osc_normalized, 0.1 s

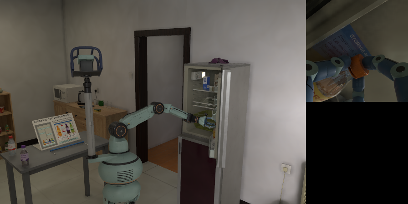R -69 -842 1109, -71 -70 -11, -65 58 48, 21, tips 0 -18 145, 13 9 146, -17 12 146. Base. Camera -1882 352 1761, 92 -32 -21, -32 -95 0

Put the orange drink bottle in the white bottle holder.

[0.002, 0.005, -0.003, 0.000, 0.000, 0.000, 0.89, 0.000, -0.032, 0.007, 0.032, 0.019, 0.013, -0.038, 0.025, 0.013, 0.000, 0.000, 0.000]
